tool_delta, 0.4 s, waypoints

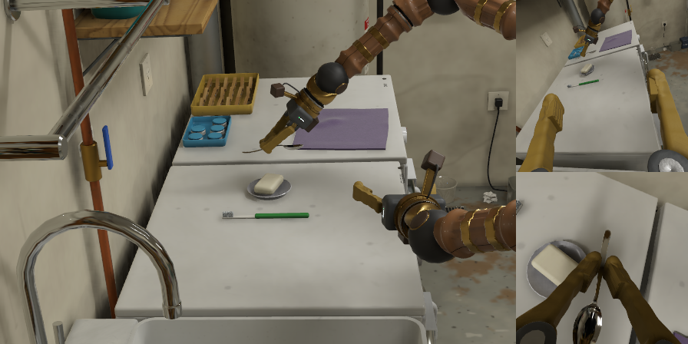R -24 760 1733, -72 69 -5, -6 1 100, 4. L 180 610 1181, -11 17 98, 99 10 10, 100. Camera 849, -3 43 90, 100 6 0

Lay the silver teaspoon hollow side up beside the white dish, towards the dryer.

R473563529490501509496 L500500500500500500500
